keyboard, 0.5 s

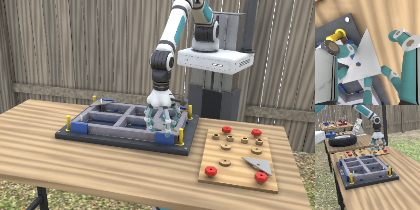R 21 498 1093, 0 100 0, -100 0 -2, 63, tips 0 -45 146, 70 -23 147, 22 30 147, -21 30 147, -50 -17 146. Base. Camera 597, 1 35 94, 100 -2 0

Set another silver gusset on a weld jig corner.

> a95 r5 w42 q1 x15
